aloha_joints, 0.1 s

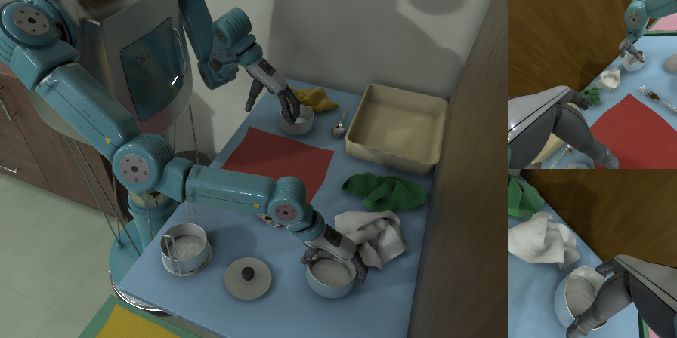R joints 51 8 -27 46 18 -51 11, 661 -194 845, 0 0 -100, 100 9 0, 96, tips 15 -12 123, 21 105 124, 4 103 125. L joints 25 -2 -37 128 -13 -115 30, 405 62 1004, 0 0 -100, -100 0 0, 96, tips 15 12 123, 21 -106 124, 4 -106 125. Torso joints 366. Base. Camera 698 -677 1582, -30 65 -70, 91 41 0
[0.429, -0.036, -0.639, 2.234, -0.226, -2.001, 0.515, 1.00, 0.015, 0.012, 0.123, 0.021, -0.106, 0.124, 0.004, -0.106, 0.125, 0.891, 0.138, -0.466, 0.809, 0.309, -0.895, 0.183, 1.00, 0.015, -0.012, 0.123, 0.021, 0.105, 0.124, 0.004, 0.103, 0.125, 0.366, 0.000, 0.000, 0.000]

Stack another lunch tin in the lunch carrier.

[0.429, -0.036, -0.639, 2.234, -0.226, -2.001, 0.515, 1.00, 0.015, 0.012, 0.123, 0.021, -0.106, 0.124, 0.004, -0.106, 0.125, 0.874, 0.162, -0.460, 0.911, 0.308, -0.970, 0.199, 0.90, 0.015, 0.007, 0.127, 0.021, 0.097, 0.126, 0.004, 0.094, 0.126, 0.366, 0.000, 0.000, 0.000]
